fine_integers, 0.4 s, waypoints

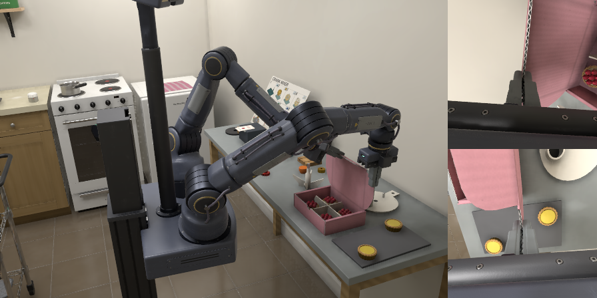R 603 -189 176, 0 9 -100, 100 8 1, 2. L 561 -47 222, 85 8 -52, -52 -5 -85, 2. Base. Camera -111 -1188 786, 21 90 -38, 97 -25 -5
60317,-18866,17617,-20828,-22666,-1012,173,56098,-4729,22192,-16568,15160,-8502,172,0,0,0

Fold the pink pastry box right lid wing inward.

60282,-18815,17641,-20776,-22666,-929,0,56592,-4689,22589,-18272,16700,-6903,0,1,-8,-1
